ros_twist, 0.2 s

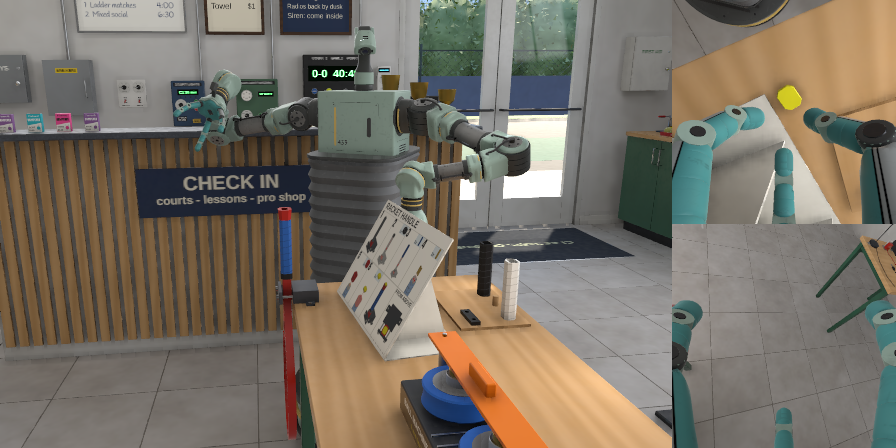R 391 -409 441, 81 7 -59, 3 -100 -8, 142, tips 0 -82 147, 71 41 147, -71 41 147. L 337 269 90, 0 0 -100, -67 75 0, 40, tips 0 28 147, 25 -14 147, -24 -14 147. Base. Camera 1853 718 598, -88 -40 -25, -41 91 -1

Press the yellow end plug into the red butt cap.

right_twist: {linear: {x: 0.000, y: 0.000, z: 0.000}, angular: {x: 0.00, y: 0.00, z: 0.00}}
right_gripper: {position: 0.142}
right_thumb: {thumb_x: 0.000, thumb_y: 0.000, thumb_z: 0.000}
right_index: {index_x: 0.000, index_y: 0.000, index_z: 0.000}
right_middle: {middle_x: 0.000, middle_y: 0.000, middle_z: 0.000}
left_twist: {linear: {x: 0.000, y: 0.003, z: -0.106}, angular: {x: 0.00, y: 0.00, z: 0.00}}
left_gripper: {position: 0.040}
left_thumb: {thumb_x: 0.000, thumb_y: 0.000, thumb_z: 0.000}
left_index: {index_x: 0.000, index_y: 0.000, index_z: 0.000}
left_middle: {middle_x: 0.000, middle_y: 0.000, middle_z: 0.000}
cmd_vel: {linear: {x: 0.000, y: 0.000}, angular: {z: 0.00}}
